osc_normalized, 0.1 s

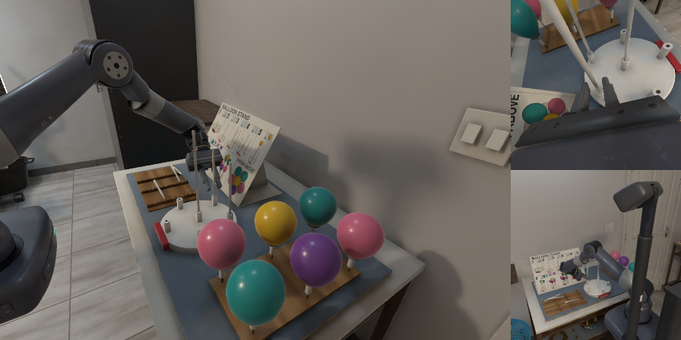R 588 78 944, -3 -79 -61, -100 3 0, 26. Base. Camera 321 -549 1340, 50 74 -45, 84 -54 5

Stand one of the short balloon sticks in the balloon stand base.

[-0.013, 0.080, 0.045, 0.059, 0.002, 0.001, 0.53, 0.000, 0.000, 0.000]
